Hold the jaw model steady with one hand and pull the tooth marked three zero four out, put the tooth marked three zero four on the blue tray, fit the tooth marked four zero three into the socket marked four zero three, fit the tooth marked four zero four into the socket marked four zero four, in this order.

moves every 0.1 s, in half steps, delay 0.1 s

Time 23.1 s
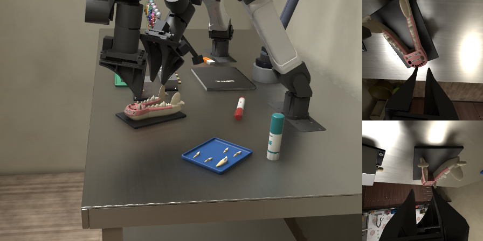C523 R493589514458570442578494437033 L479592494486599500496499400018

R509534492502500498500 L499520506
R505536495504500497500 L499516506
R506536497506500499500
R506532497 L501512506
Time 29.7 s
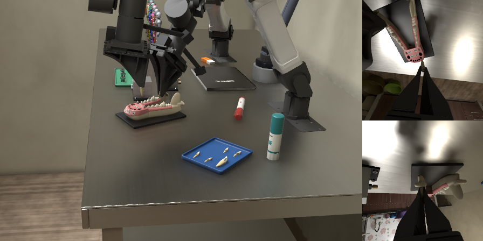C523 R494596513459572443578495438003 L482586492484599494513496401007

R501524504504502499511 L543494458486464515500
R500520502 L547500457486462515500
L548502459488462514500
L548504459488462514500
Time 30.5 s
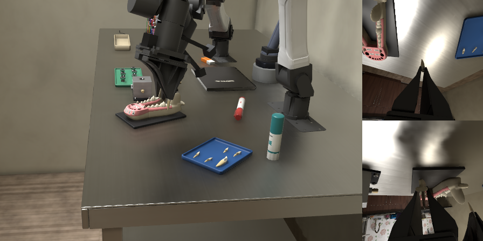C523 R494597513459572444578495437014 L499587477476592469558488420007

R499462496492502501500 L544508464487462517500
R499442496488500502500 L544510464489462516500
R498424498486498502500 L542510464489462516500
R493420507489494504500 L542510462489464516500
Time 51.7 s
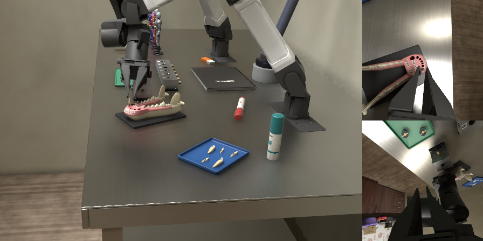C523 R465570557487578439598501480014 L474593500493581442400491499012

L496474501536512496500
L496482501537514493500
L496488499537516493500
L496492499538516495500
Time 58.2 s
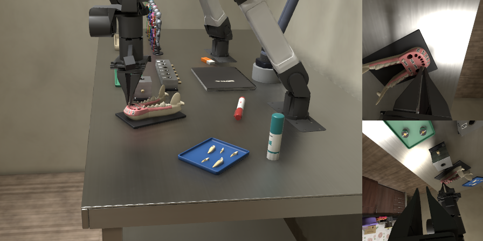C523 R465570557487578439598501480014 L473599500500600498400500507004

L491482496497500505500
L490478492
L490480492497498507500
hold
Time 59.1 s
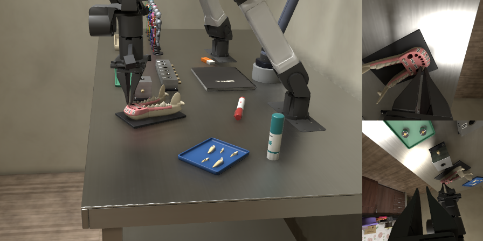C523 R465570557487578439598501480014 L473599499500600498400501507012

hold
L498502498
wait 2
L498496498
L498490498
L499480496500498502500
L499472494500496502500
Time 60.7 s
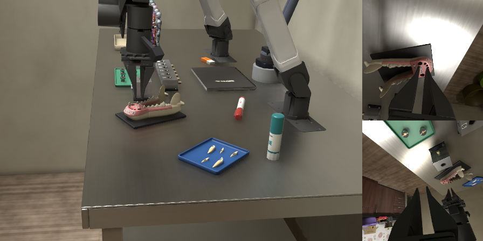C523 R465570557487578439598501480014 L480592491491599494405490471012

L530494464497460517500
L530494464497460517500
L531494466499460516500
L531494466499460516503
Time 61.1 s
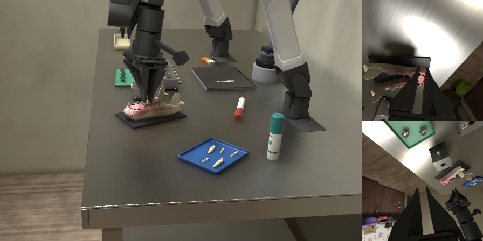C523 R465570557487578439598501480014 L486592485483598490417481448012

L531496466499460516500
L531496466499460516505
L529498466499460516500
L529498466499460516500
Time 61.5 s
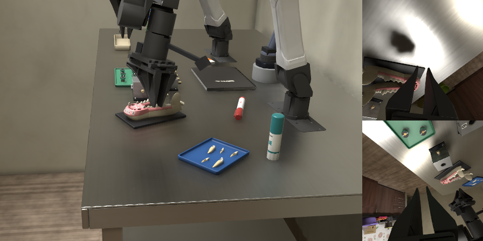C523 R465570557487578439598501480014 L491592480478596486433474430017

L529498466499460518500
L531498468499460518500
L529498468497462519500
L529498466499462518500
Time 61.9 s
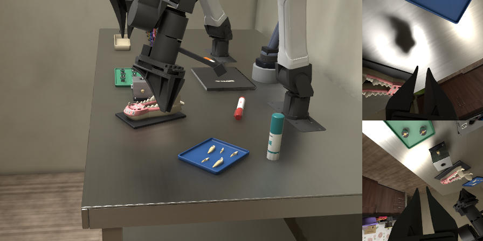C523 R465570557487578439598501480014 L496593473471593479459468415017

L529498466499460518500
L527500469499460518500
L527500471499462518500
L527500471499462518500
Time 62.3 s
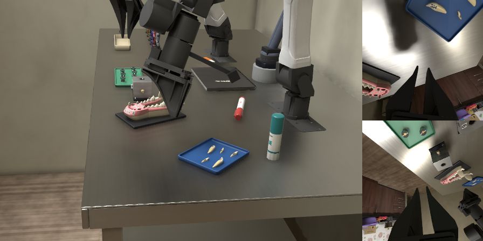C523 R465570557487578439598501480014 L501593467467590471486465407017

L529498468500460520500
L529500468500460520500
L529502468500462520500
L529504468499462518500
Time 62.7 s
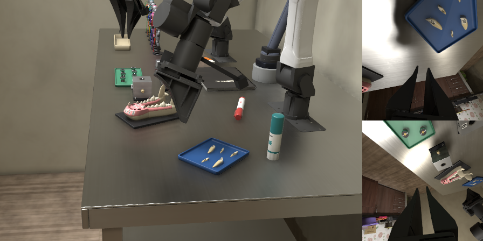C523 R465570557487578439598501480014 L506594461464586463514466407017

L529504468500462520500
L527502469500462520500
L527502469500462520500
L527502469500462520500
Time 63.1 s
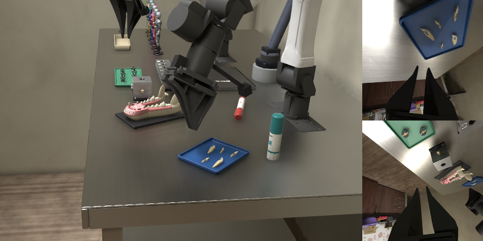C523 R465570557487578439598501480014 L511595456464582455540470413017

L531502470500462520500
L531502470500462520500
L529502470498462521500
L529504470498462521500
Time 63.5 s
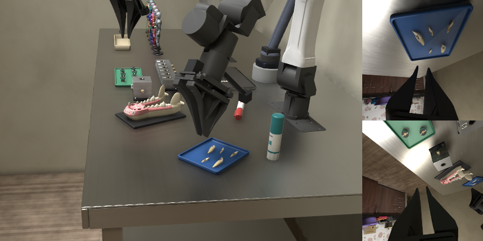C523 R465570557487578439598501480014 L516596450465577447564478426017

L531506470498462521500
L531508470500464520500
L526512475499468518500
L521516480499474514500
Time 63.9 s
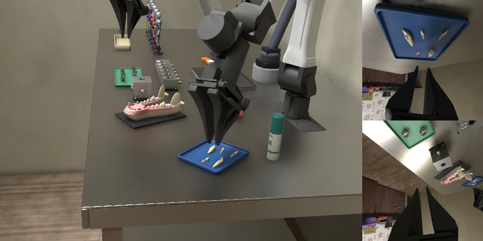C523 R465570557487578439598501480014 L521598445469573440581487443017

L514518485498482511500
L510518490499490506500
L507518495500494502500
L506518499
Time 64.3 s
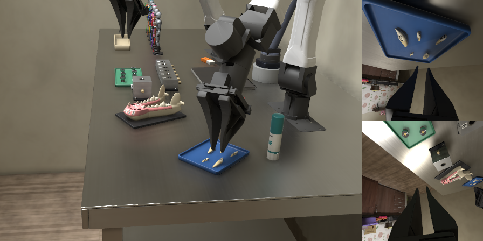C523 R465570557487578439598501480014 L523600443470571436586491449017

hold
hold
hold
L504510501
L506512501
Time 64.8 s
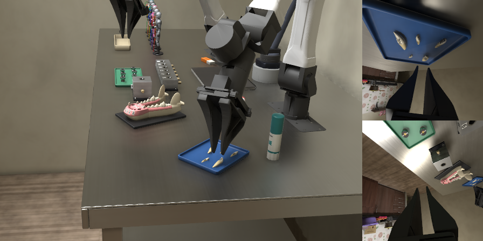C523 R465570557487578439598501480014 L523601443470571436586491449017

L508514501502496498500
L508516501
L508520501500496498500
L508520501500496498500
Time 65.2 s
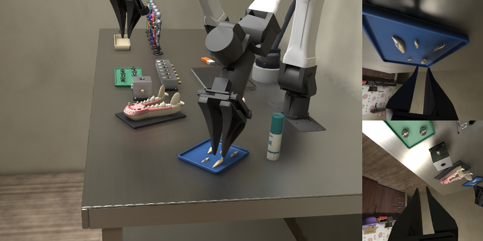C523 R465570557487578439598501480014 L523603443471571436586491450017

L508516501
L504512499
hold
hold
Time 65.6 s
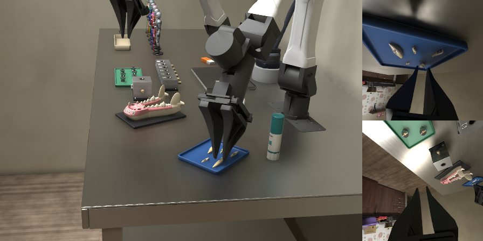C523 R465570557487578439598501480014 L524604443472571436586490451017

hold
L504508501
hold
L504510501
L504512501500496500500
L506512501
L506512501
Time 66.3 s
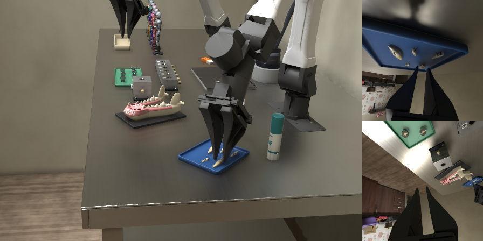C523 R465570557487578439598501480014 L524605443472571436587490452017

hold
hold
L502508502
L502508502502498500497
hold
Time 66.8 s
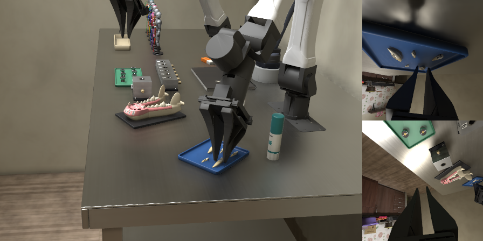C523 R465570557487578439598501480014 L524605443472571435587491452017

L502508502502498500497
hold
L502508502500500498497
hold
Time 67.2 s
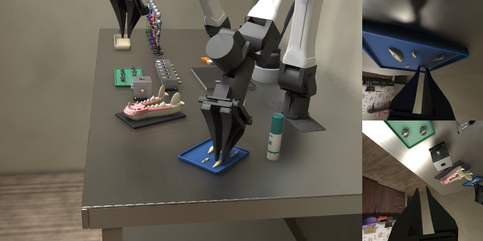C523 R465570557487578439598501480014 L524605443472571435587491452009

hold
hold
hold
L504508501502498498496
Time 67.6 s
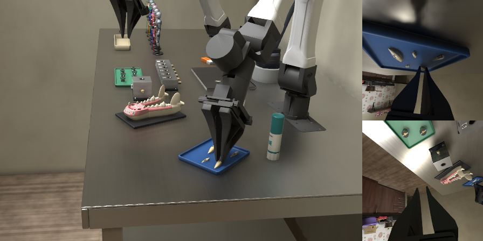C523 R465570557487578439598501480014 L524605443472571435587491452008

hold
hold
R509486504498500500500 L502502502502500498509
R518486507498504500500 L504494501
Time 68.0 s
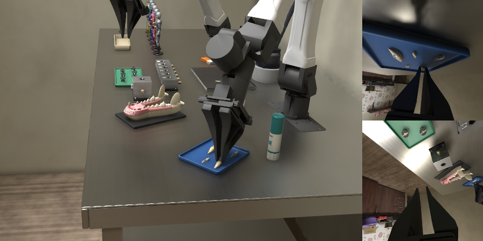C523 R466569557487578439598501480014 L524605443472571435587491452008

R533490514498510498500 L502482502
R550494517498514498500 L500470502
R564498519498518500500 L496458501498504498500
R571498520496522501500 L489454504497510494500
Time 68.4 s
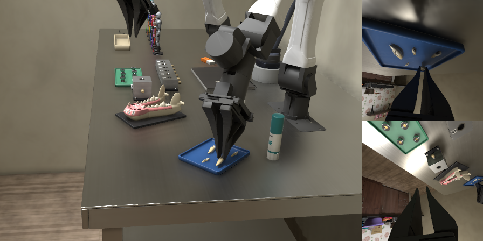C523 R474569560483578440596500472014 L524602444473573437587490451008

R573498520496524501500 L482458511496516489500
R571496520498524498500 L477466518495524485500
R571498520498524498500 L476474525496528480500
R571500524498522498500 L472478527496530476500
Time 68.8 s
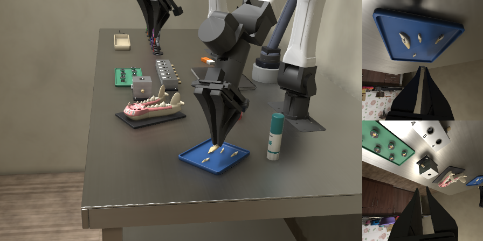C523 R488570564475579444590498456014 L521597448471575440577481439008

R567502523498520500500 L470480528496532476500
R556500518496518501500 L470484528495534474500
R541498513496514501500 L473490529497534474500
R528498509496510501500 L473490529497532472500
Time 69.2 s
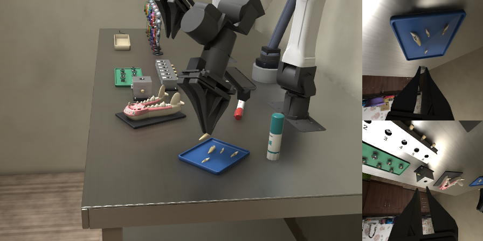C523 R499571568469579447584497446014 L515594454471578444558468425008

R515496503 L475492529495532474500
L473492529495532474500
L473492529495532474500
L472490527495532472500
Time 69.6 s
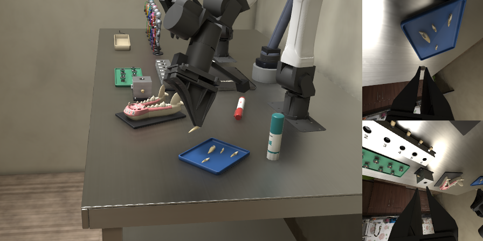C523 R501571568468579447583497444014 L511593460472581449535459416008

L474490527495532472500
L475490529495534472500
L473490529495532474500
L473492529495532474500
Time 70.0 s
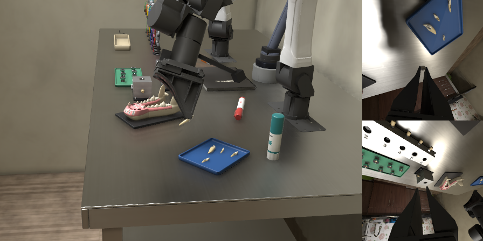C523 R501571568468579447583497444014 L506591466476584452509453412008

L472492527495532474500
L476492527493534473500
L474492527493534473500
L473494529493532473500
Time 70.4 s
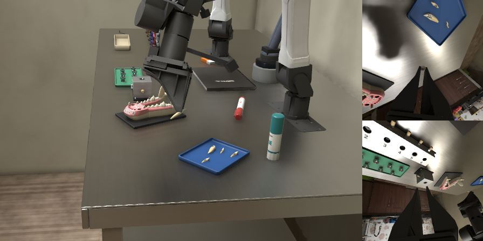C523 R501571568468579447583497444014 L501590471480587454481451415008

L472494527493532475500
L474494527493532473500
L475494529493532473500
L473494529493532473500
